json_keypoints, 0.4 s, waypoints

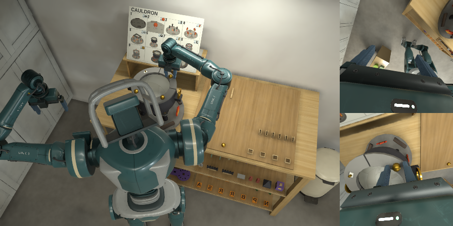R 543 -178 266, 0 0 -100, -38 -93 0, 35. L 299 364 403, 0 0 -100, 0 -100 0, 110. Base. Camera -483 -111 1469, 55 -3 -84, -10 -99 -4
{"right": {"points": [542.9, -177.9, 386.0, 553.8, -152.2, 266.1, 533.0, -203.1, 265.9]}, "left": {"points": [298.5, 363.6, 522.8, 298.6, 298.6, 402.9, 298.5, 428.6, 402.8]}, "base": [0.0, 0.0, 0.000]}

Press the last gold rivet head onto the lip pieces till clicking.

{"right": {"points": [542.9, -178.0, 405.7, 553.9, -152.2, 285.9, 533.1, -203.1, 285.6]}, "left": {"points": [298.7, 363.6, 522.7, 298.7, 298.6, 402.7, 298.6, 428.6, 402.7]}}
